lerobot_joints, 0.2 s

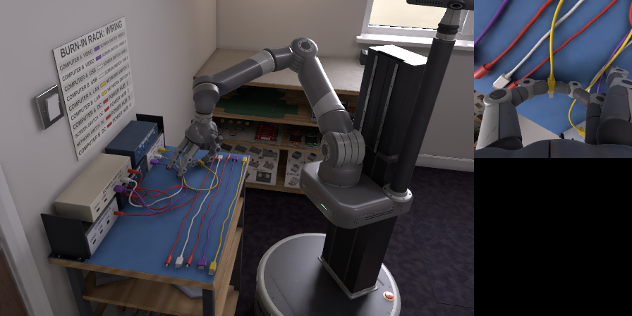R joints 98 56 90 114 -82 83 -28, 468 -267 7, 11 3 -99, 95 28 11, 7, tips 0 -19 156, 30 104 172, 0 11 159, -30 109 169. Torso joints 533. Base. Camera 812 855 756, -34 -78 -52, -92 38 3
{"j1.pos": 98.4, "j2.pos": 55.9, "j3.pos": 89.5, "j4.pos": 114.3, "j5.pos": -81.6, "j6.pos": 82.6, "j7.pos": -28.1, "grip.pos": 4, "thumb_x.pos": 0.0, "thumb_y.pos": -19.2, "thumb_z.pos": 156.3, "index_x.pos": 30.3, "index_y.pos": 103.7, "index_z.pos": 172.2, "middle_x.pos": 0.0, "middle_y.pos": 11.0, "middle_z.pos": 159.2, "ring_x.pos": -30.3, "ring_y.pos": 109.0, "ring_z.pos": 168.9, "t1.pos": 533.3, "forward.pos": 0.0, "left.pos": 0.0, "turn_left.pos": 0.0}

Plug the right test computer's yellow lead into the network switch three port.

{"j1.pos": 99.0, "j2.pos": 53.6, "j3.pos": 91.6, "j4.pos": 112.5, "j5.pos": -79.3, "j6.pos": 85.5, "j7.pos": -31.0, "grip.pos": 0, "thumb_x.pos": 0.0, "thumb_y.pos": -8.2, "thumb_z.pos": 152.3, "index_x.pos": 30.3, "index_y.pos": 98.1, "index_z.pos": 174.7, "middle_x.pos": 0.0, "middle_y.pos": -5.2, "middle_z.pos": 149.8, "ring_x.pos": -30.3, "ring_y.pos": 101.0, "ring_z.pos": 173.9, "t1.pos": 533.4, "forward.pos": 0.0, "left.pos": 0.0, "turn_left.pos": 0.0}
